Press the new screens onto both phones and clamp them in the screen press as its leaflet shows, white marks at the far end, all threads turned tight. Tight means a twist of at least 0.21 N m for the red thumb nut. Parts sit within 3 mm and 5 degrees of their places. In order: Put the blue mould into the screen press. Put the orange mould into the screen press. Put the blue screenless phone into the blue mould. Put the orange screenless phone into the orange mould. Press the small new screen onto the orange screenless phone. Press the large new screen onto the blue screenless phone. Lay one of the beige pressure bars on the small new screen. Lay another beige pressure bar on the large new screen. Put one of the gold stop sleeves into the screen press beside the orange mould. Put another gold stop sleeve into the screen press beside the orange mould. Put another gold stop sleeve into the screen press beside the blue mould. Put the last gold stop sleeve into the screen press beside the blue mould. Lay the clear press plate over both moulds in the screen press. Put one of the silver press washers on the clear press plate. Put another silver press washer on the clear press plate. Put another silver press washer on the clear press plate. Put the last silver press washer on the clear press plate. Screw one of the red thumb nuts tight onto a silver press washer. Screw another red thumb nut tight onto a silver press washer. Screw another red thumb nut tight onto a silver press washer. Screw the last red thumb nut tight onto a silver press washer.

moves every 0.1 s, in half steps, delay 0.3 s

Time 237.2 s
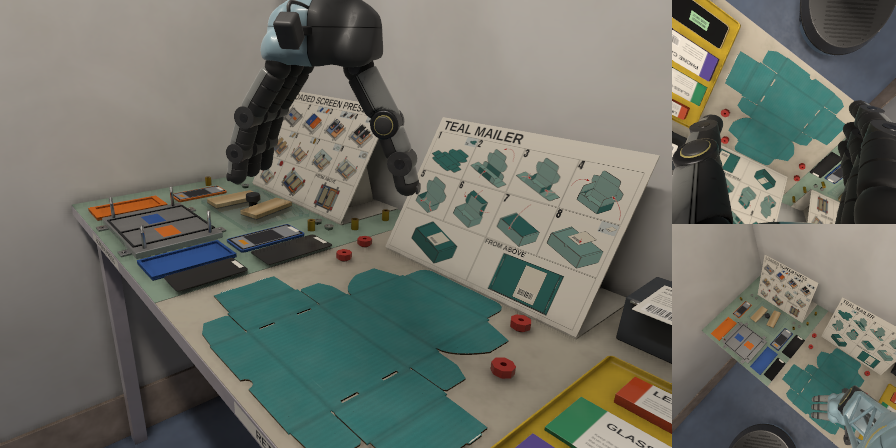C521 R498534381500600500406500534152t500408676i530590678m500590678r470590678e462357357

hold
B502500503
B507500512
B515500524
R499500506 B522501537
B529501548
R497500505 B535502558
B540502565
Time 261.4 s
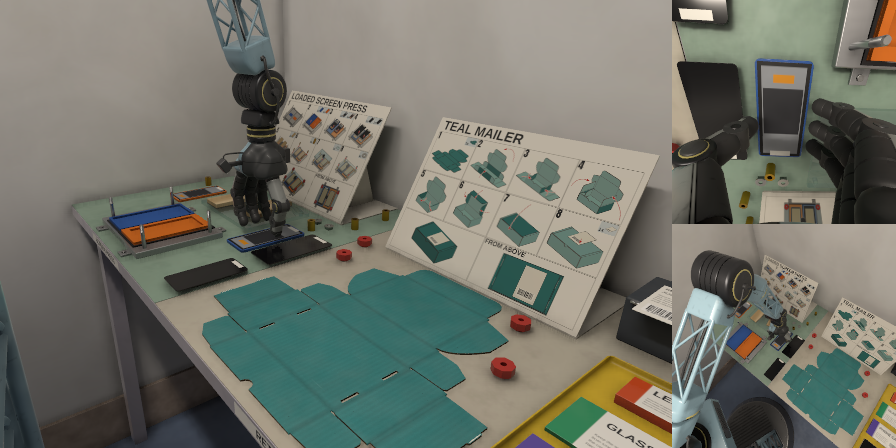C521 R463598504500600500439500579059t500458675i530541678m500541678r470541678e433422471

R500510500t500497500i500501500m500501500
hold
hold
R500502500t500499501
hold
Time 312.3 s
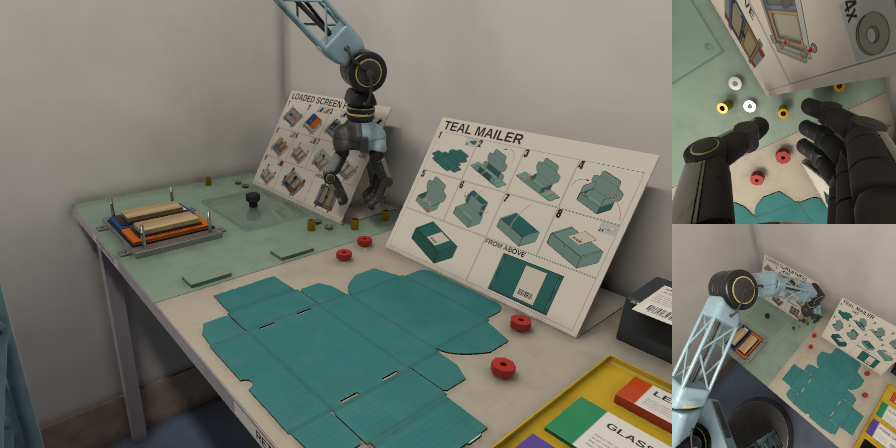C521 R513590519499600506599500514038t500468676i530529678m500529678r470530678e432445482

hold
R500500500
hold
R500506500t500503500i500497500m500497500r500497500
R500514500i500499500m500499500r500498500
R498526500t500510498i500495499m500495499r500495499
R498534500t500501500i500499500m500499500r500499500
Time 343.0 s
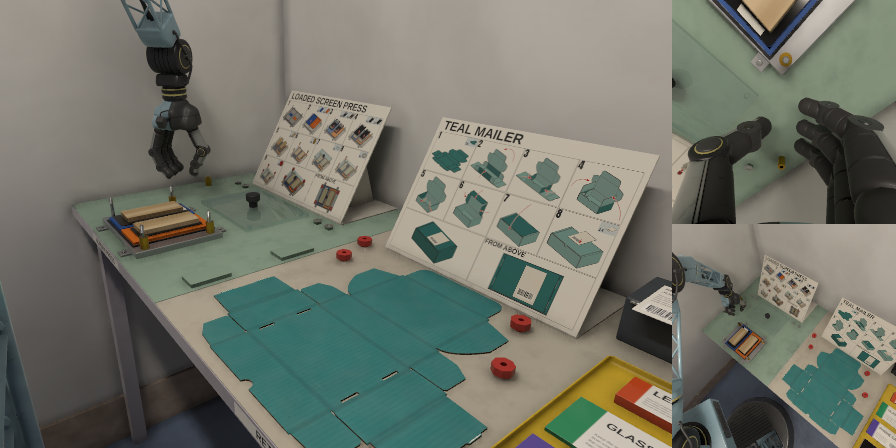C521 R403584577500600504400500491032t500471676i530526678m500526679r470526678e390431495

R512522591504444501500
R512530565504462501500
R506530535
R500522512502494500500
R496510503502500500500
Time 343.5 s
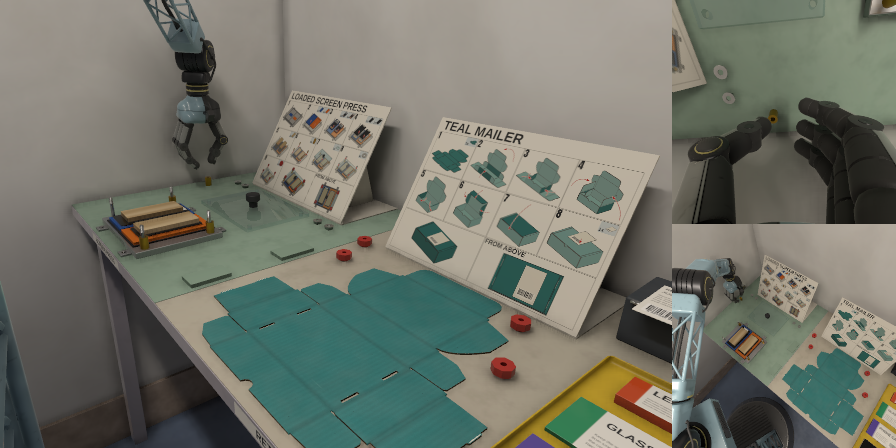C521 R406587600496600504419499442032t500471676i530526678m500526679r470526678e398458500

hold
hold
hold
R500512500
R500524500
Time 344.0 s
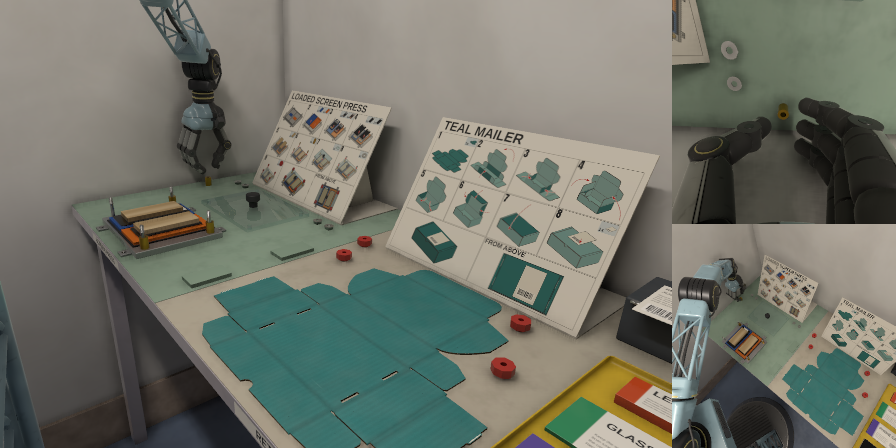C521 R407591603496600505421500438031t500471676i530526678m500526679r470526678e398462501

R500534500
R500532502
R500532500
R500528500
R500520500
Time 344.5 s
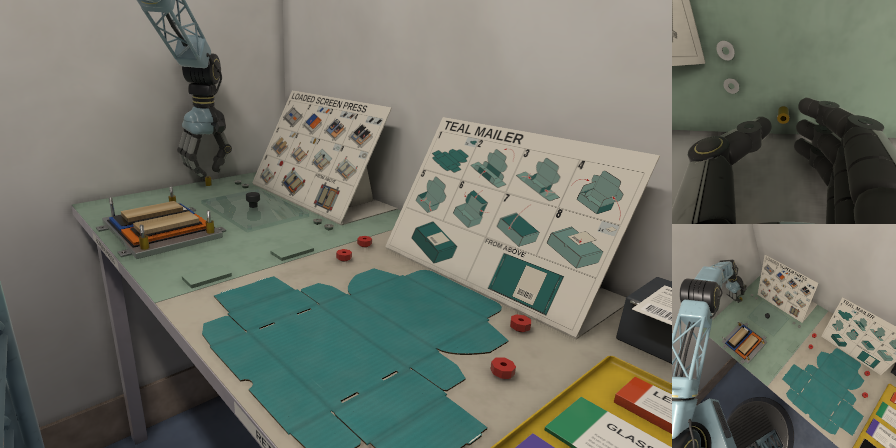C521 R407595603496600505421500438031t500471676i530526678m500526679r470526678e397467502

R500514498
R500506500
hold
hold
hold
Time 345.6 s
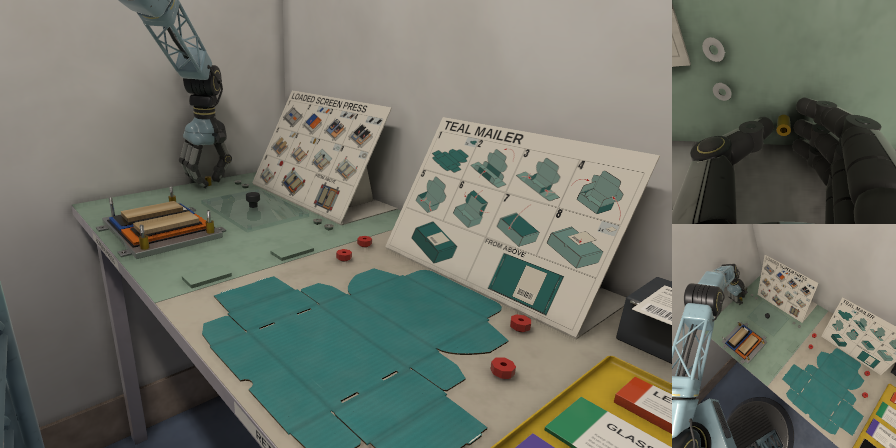C521 R407601603496600505422500438021t500476676i530522678m500521679r470522678e397471502

Rt500504499i500498500m500497499r500499500
R500498500t500507497i500497499m500495498r500497499
R500494498t500510496i500495498m500494498r500494498
R497488496t500509497m500494498
R491474483500502500500t500507498m500493498
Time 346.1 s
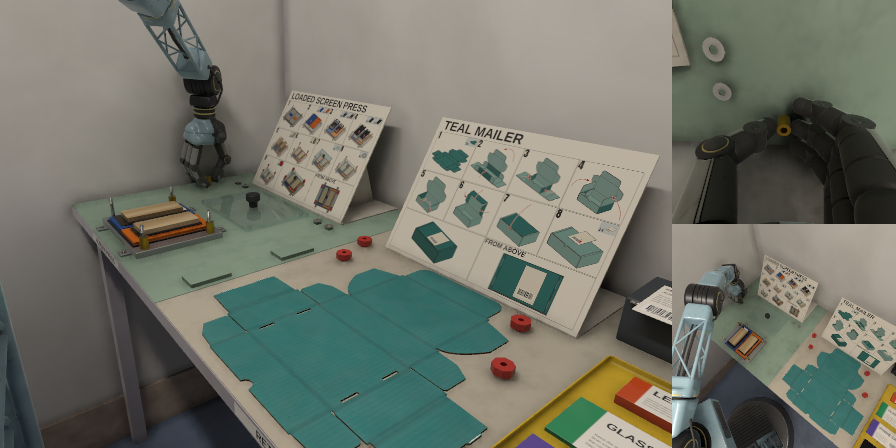C521 R407601603496600505422500438013t500481675i530517678m500518678r470518677e397471502

R484460466500504500500r500499500
R474450444500506500500m500491497
R467450429500506500500t500504498
R462452422500508500500t500503499m500493498r500501500
R456456410498508500500t500502500i500501501r500501501
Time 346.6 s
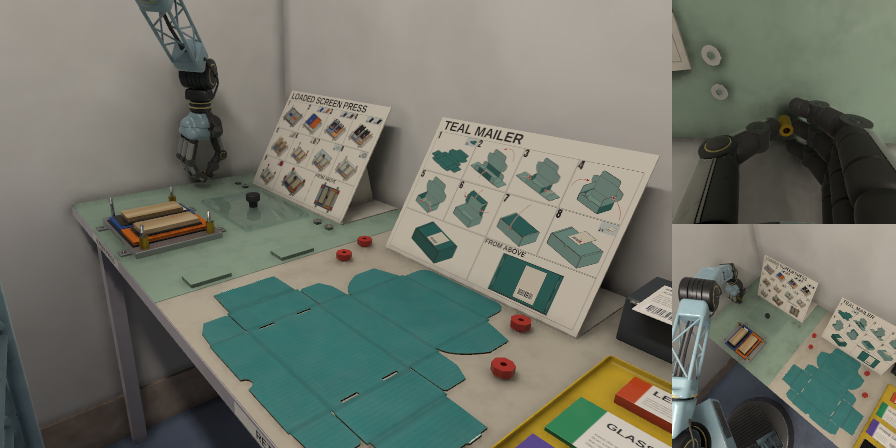C521 R404594597496600506420500440012t500484675i530514676m500519679r470515676e398456500

R449458397498510500500m500492498e472388470
R445462384498510500500e466392468
R438472371498512500500t500503499m500494498e461398464
R432484360496512501500t500502499i500501500m500496498r500501500e455410465
R429494350496514501500t500501500m500496499e447420467
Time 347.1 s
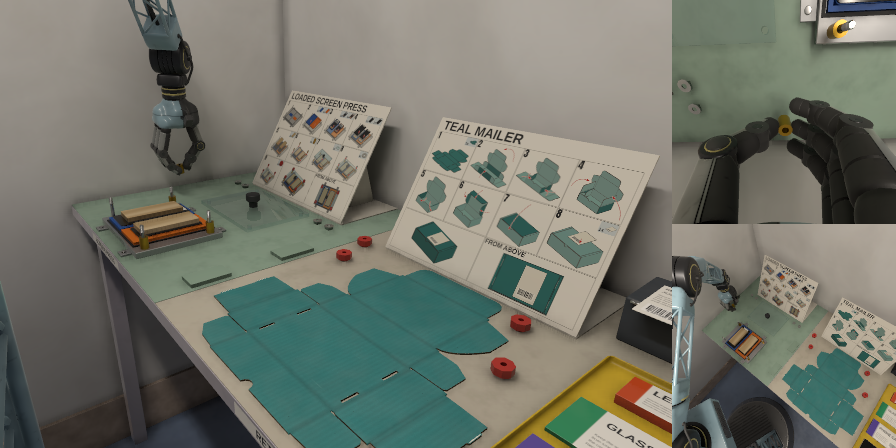C521 R392583573497600507416501446012t500482676i530515677m500518679r470516677e393426493

R426498349498514500500r500502501e444430469
R432500360498514500500t500501500i500501501m500496499e444444473
R442500380498512500500t500501500m500497499e449458479
R461502418e465478488
R477500453496504501500e481488493
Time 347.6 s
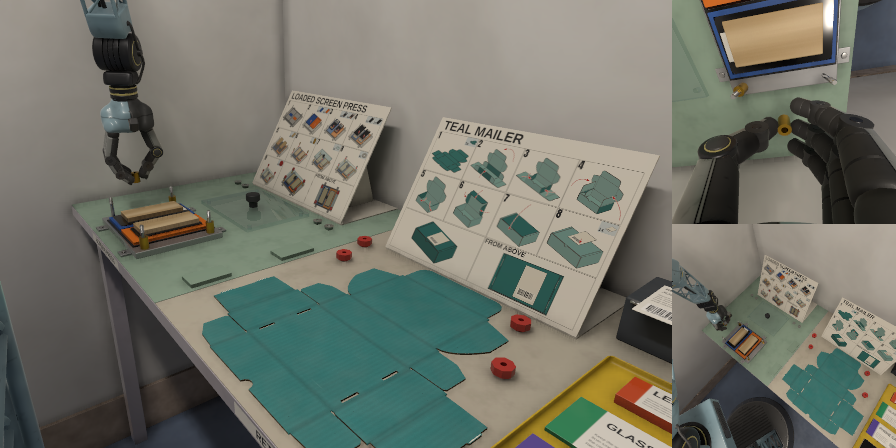C521 R375581537497600508410501457013t500481676i530516677m500518679r470517678e379406484

R491500483t500501499e494496499
hold
hold
hold
R503506495
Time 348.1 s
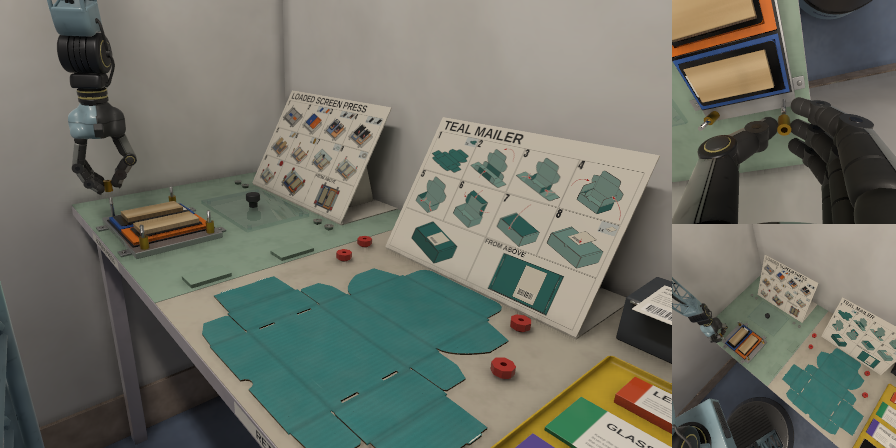C521 R369581525497600506408500461014t500480676i530517678m500518679r470518678e374403482

R504514491
R505516493
R502514500
R499510504
R497510505
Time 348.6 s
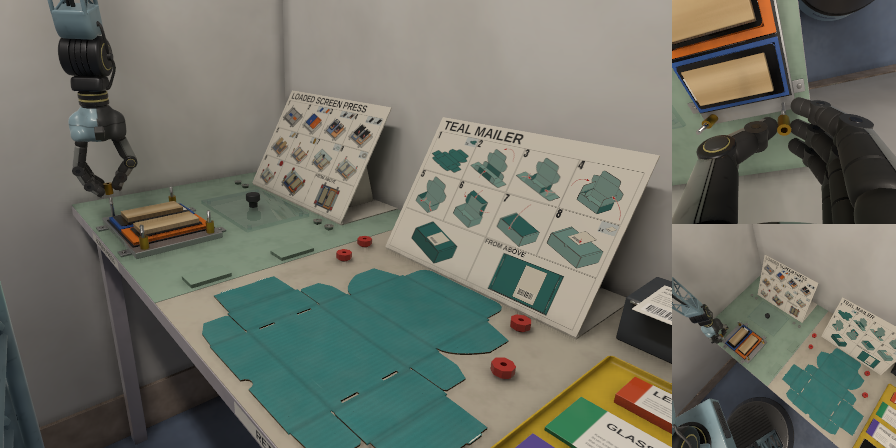C521 R370584524497600506408500460014t500480676i530517678m500518679r470518678e375404484

R498510502
R500514500
R502520500
R500528500
R500534500
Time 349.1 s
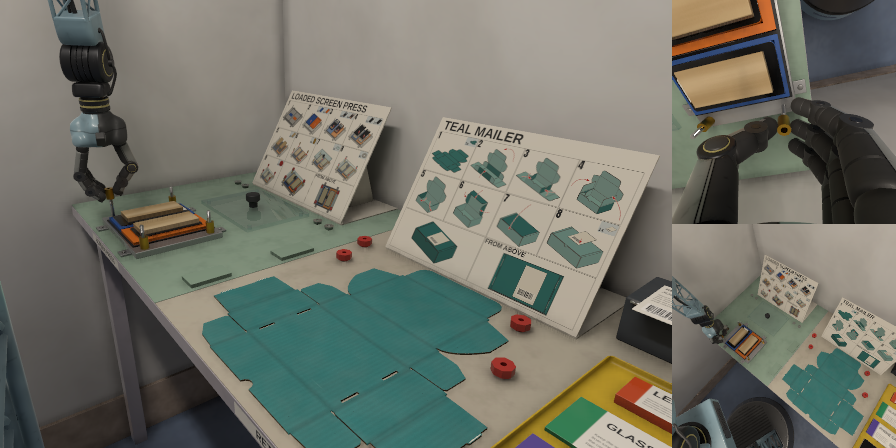C521 R370586525497600506408500460014t500480676i530517678m500518679r470518678e375407485

R500536498
R500534498
R500526500502500500500
R500520500
R500512500
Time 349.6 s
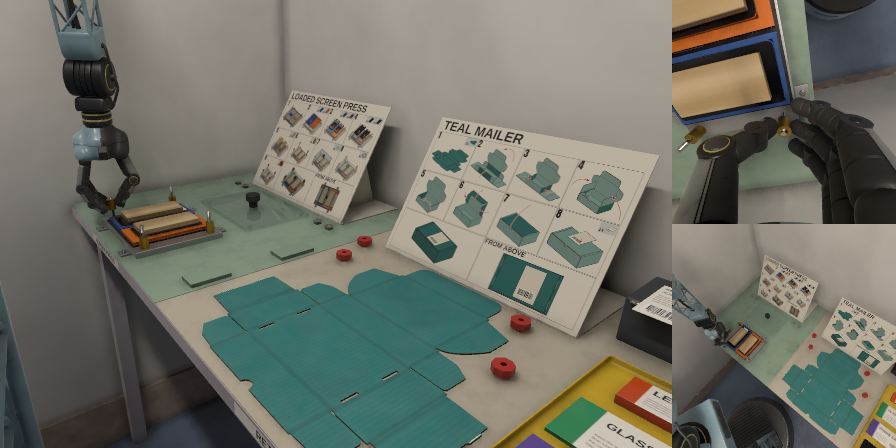C521 R370594525497600506408500460014t500480676i530517678m500517678r470518678e375414490

R500506500
hold
hold
hold
Rt500501500m500499500
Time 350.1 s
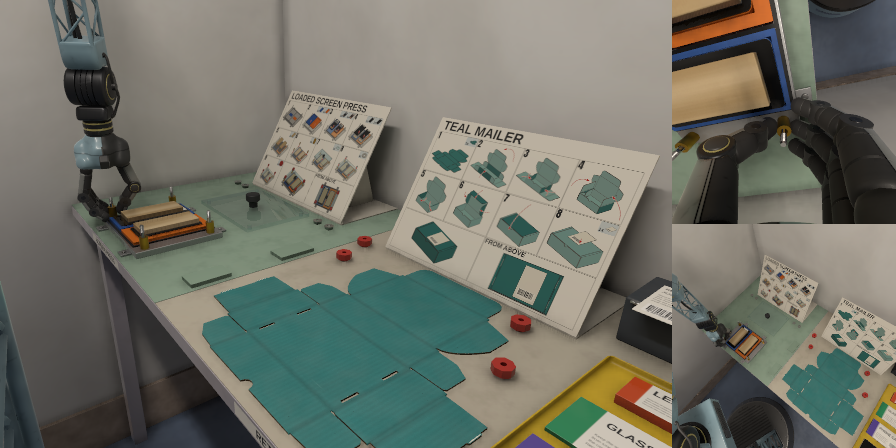C521 R370598525497600507408500460014t500480676i530517678m500517678r470518678e374416491

Rt500499500m500501500
Ri500501500r500501500
Rt500499500i500502500m500501500r500502500
Rt500498500m500502500
R500492500t500497500i500504500m500503500r500504500
R500482500t500495500i500506500m500506500r500505500
R502454500
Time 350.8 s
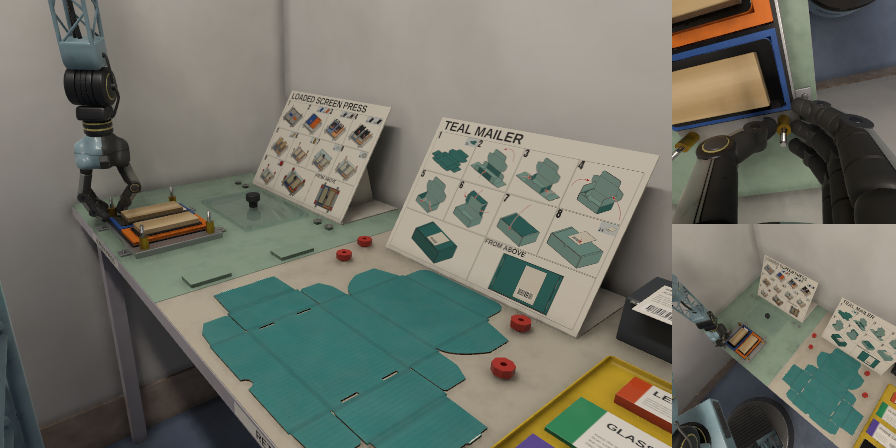C521 R370597525497600507408500460016t500479676i530518678m500519679r470519678e374416491

R506430501500504500500
R524414508500514500500
R550418516498526500500e519440456
R593440532496546501500
R630468544496562501500
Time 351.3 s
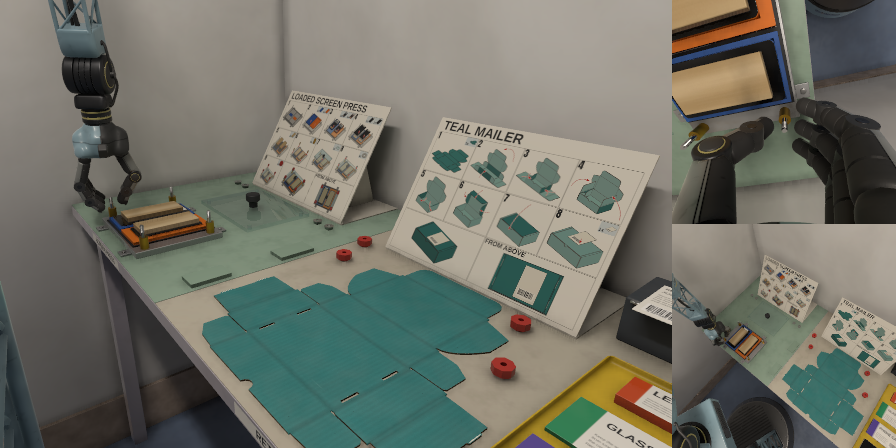C521 R372585525498600507407500464027t500474676i530524678m500525679r470524678e375406484

R653490550494572501500
R662498554496574501500m500499500
R662500554496574501500e552540517
R662500552496574501500e546548520
R660502553496572501500e545556522
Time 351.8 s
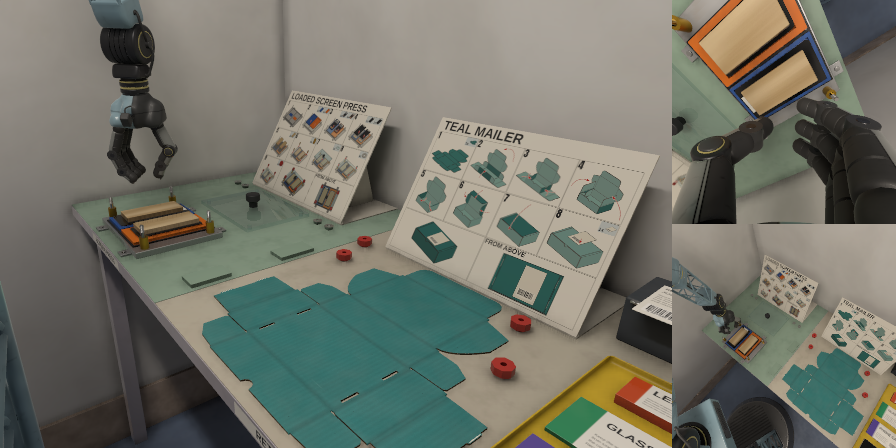C521 R403576536500600504401499515027t500474676i530524678m500525679r470524678e388405481

R654508552498570500500
R627528542498560500500
R595548530500548500500
R552550517500528500500
R521536506502512500500
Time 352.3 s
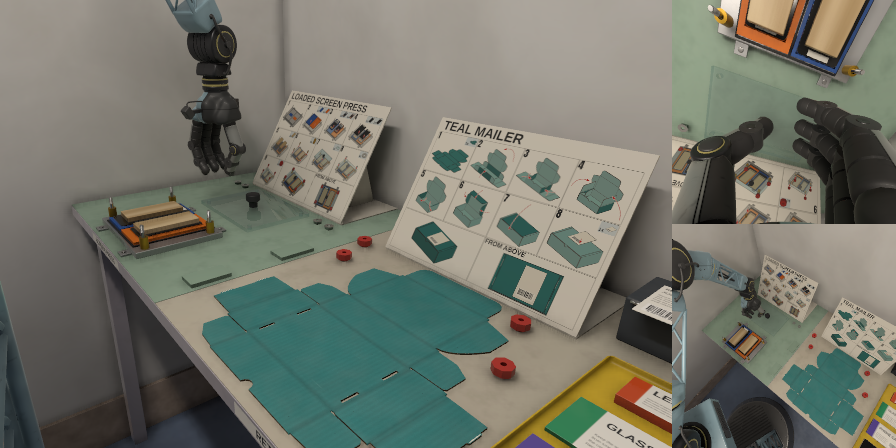C521 R439577547500600500425500566027t500474676i530524678m500524679r470524678e401420487

R502518502502502498500
hold
hold
hold
R500512498t500499500i500501500m500501500r500501500
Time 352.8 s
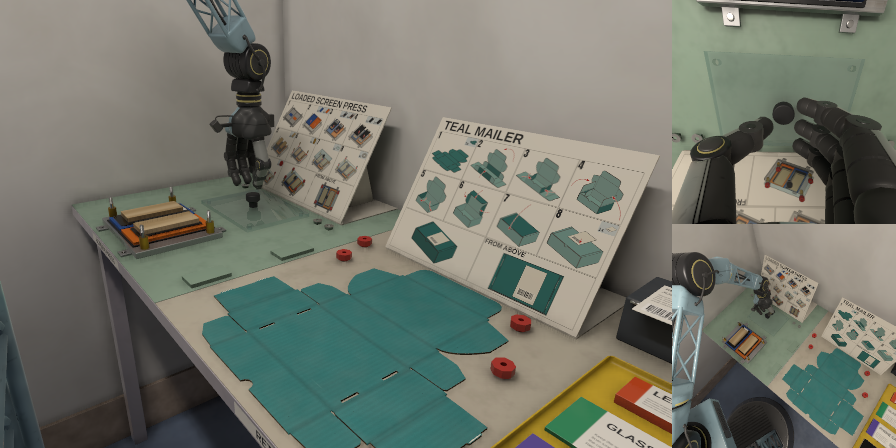C521 R449586551500600500438500579027t500474676i530524678m500524679r470524678e404429490

R500528500t500495500i500504500m500505500r500505500
R500542500t500492500i500508500m500508500r500508500
R500544500t500490500i500509500m500510500r500509500
R498540498i500507500r500507500
R498534498
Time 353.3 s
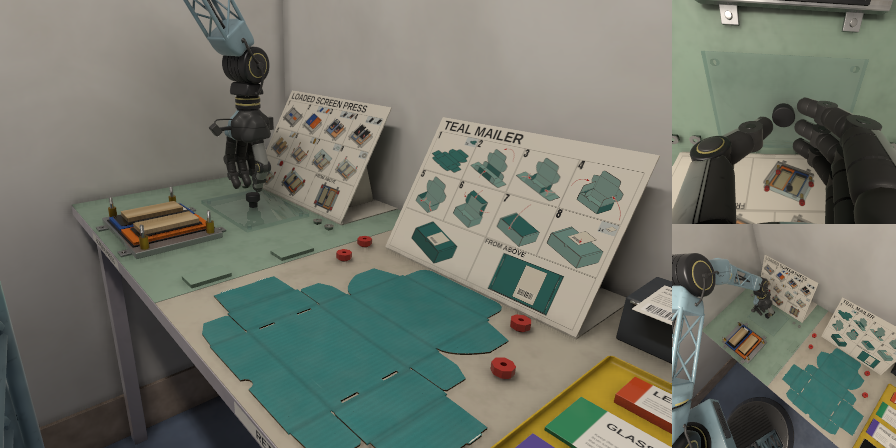C521 R449591551500600500438500579034t500470676i530528678m500528679r470528678e405432491

R500526500
R500518500
hold
hold
hold
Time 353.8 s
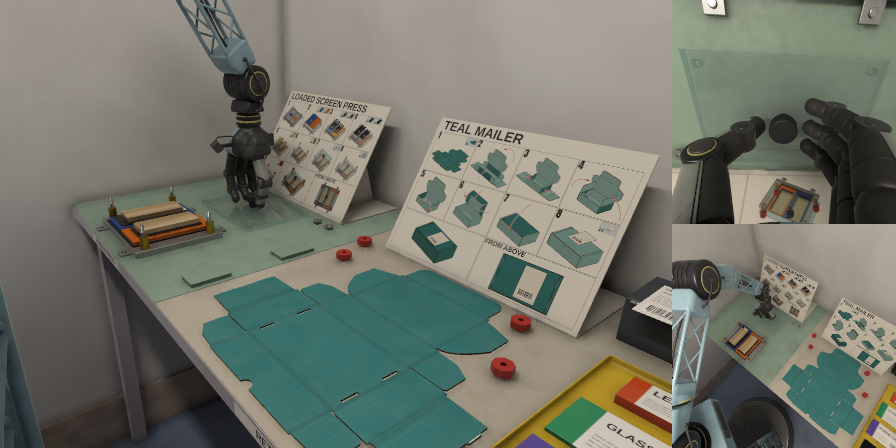C521 R449599551500600500438500579048t500463676i530534678m500535679r470535678e407438493

hold
Rt500504500i500496500m500495500r500496500
Rt500508500i500492500m500492500r500492500
Rt500511500i500489500m500489500r500489500
Rt500512500i500488500m500488500r500488500
Rt500512500i500489500m500493500r500489500
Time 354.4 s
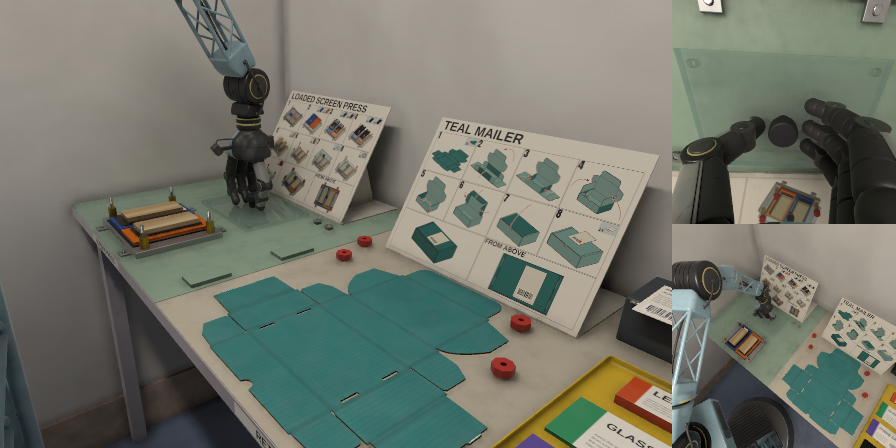C521 R448600550500600500438500579039t500467676i530530678m500530679r470530678e407439493

Rt500508497i500498499m500496498r500498499
Rt500518492i500495497m500490496r500495497
Rt500527486i500491495m500483493r500491495
R500498500m500482493
R500494500t500528488i500490497m500476493r500490497
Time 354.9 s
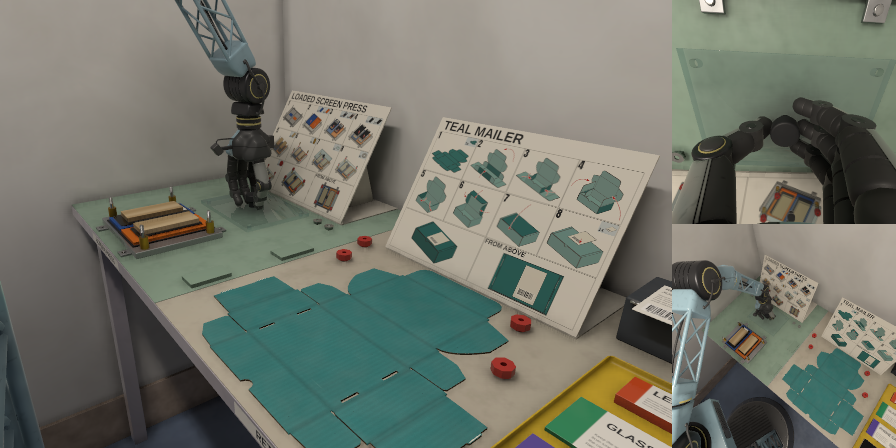C521 R448600550500600500438500579028t500474676i530520677m500526679r470520677e407439493

R500482500m500474492
R500464500t500524489
R498444498i500497499m500469490r500497499e481460493
R493422495e475440486
R472416481t500522490i500499500m500470491r500499500e468424479
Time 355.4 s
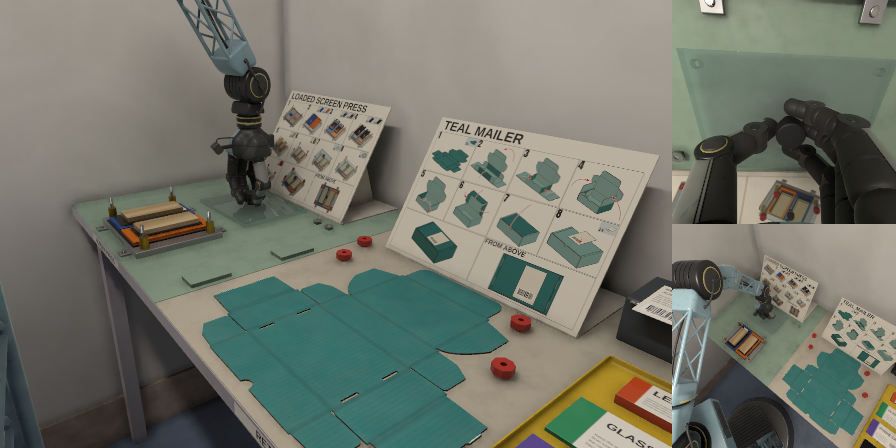C521 R448597550500600500438499579026t500481674i530507673m500530679r470507673e407436492

R443420455m500472491e459410473
R408438427t500521491m500473493e448404469
R384456409e439406466
R368476396t500520492i500501501m500474493r500501501e437420469
R365488392t500518492e440434470
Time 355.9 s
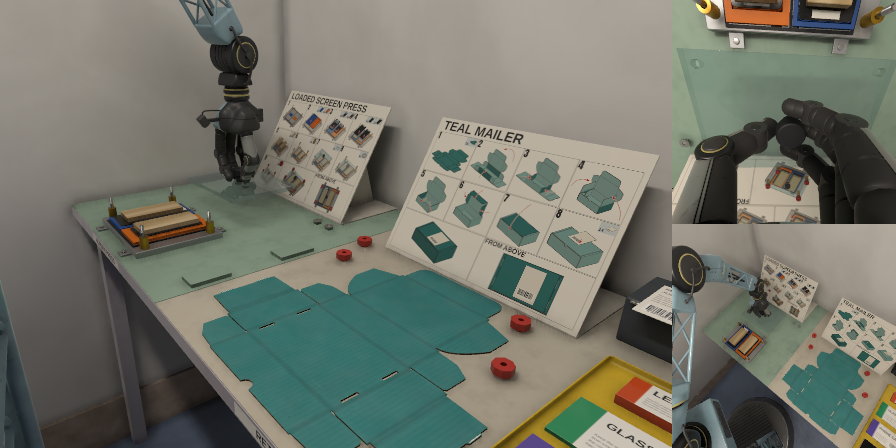C521 R435578540500600501438500579026t500481674i530506673m500530679r470506673e398417486

R375496402t500517493i500502501m500475493r500502501e447450477
R396498417t500515494i500502501m500476493r500502501e456466483
R427506442t500514494i500503501r500503501e472484493
R460514469t500513495m500475493e488502502
R486516488m500474492e499512508
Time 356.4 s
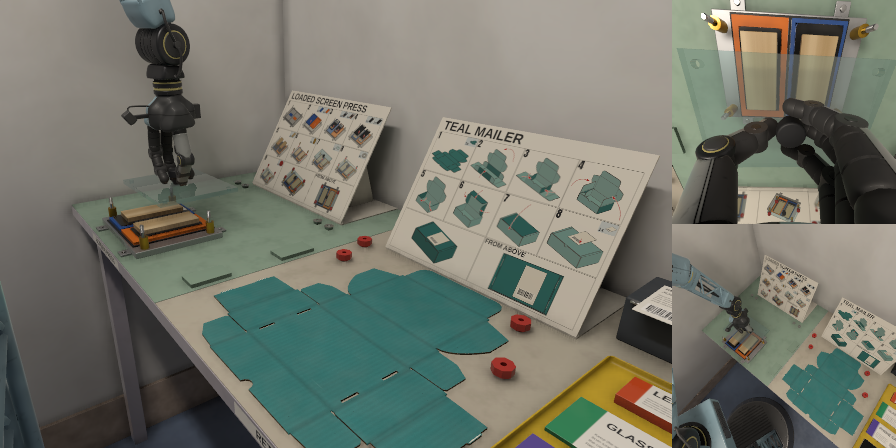C521 R407577518501600501438500579026t500481675i530507674m500531680r470508674e384400479

R498508498t500512495m500473492
Rm500474492
hold
hold
R502500500503500504500
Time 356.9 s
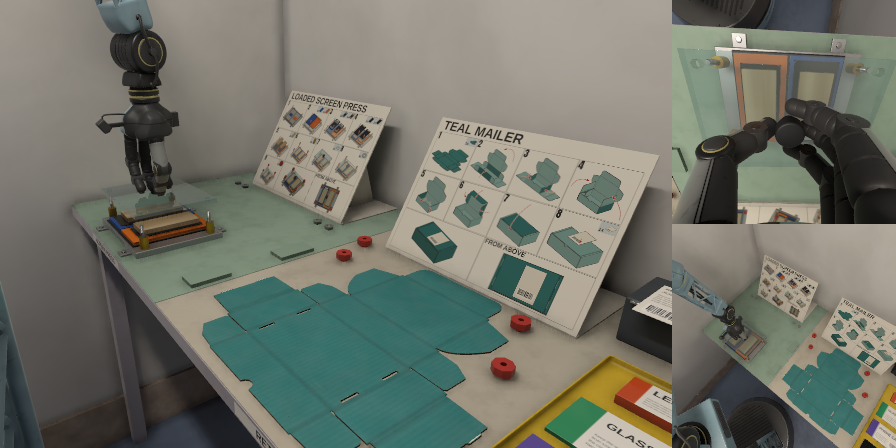C521 R402580513500600500438500579027t500479675i530509674m500529680r470510674e382401480

R501502496505500505500
R503508495
R504510497502500502500
R500510500
R500508498
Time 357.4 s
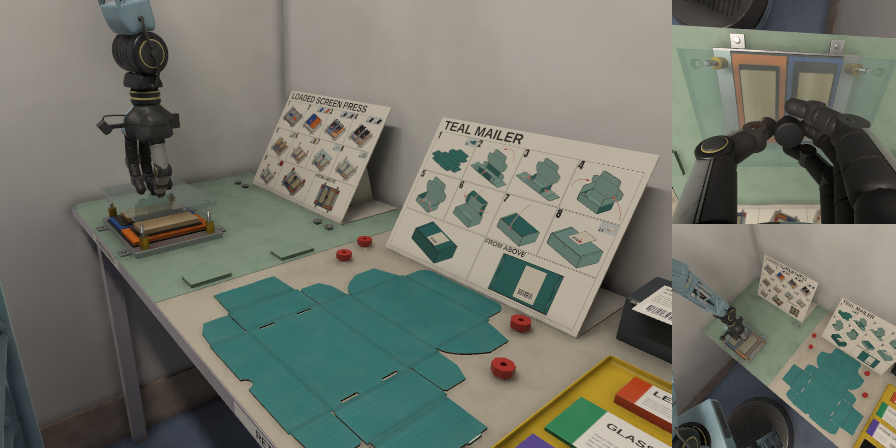C521 R402581513498600502438497578027t500479676i530509674m500529680r470510674e387401479

R500508498
R500510500
R500512500
R500514500
R500516500
